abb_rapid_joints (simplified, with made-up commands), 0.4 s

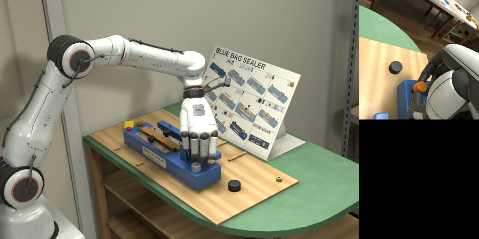R joints -1 29 86 -66 106 95, 607 -122 80, -1 -2 -100, -49 -87 2, 7, tips 25 46 154, 26 86 156, 9 63 102, -14 58 91, -31 57 82. Torso joints 457. Base. Camera -321 -1293 960, 52 73 -44, 80 -60 -5
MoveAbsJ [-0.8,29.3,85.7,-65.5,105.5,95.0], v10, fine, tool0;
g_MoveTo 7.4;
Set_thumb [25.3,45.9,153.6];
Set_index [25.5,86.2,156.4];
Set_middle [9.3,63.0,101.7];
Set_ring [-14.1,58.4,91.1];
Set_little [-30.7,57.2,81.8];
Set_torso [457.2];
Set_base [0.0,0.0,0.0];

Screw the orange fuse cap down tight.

MoveAbsJ [-0.8,29.3,85.5,-65.6,105.6,94.9], v10, fine, tool0;
g_MoveTo 15.6;
Set_thumb [18.0,40.9,153.7];
Set_index [31.0,90.9,156.5];
Set_middle [9.2,63.0,101.8];
Set_ring [-14.1,58.4,90.7];
Set_little [-30.4,57.2,82.0];
Set_base [-0.1,-0.2,0.0];
